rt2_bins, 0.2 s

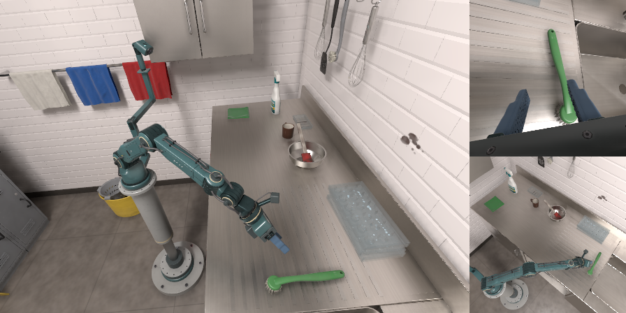R 596 -450 1016, 60 -30 -74, 12 -88 45, 54. Camera 478 -807 1647, 1 78 -62, 100 -6 -7

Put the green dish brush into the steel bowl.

0 122 101 125 129 132 118 130
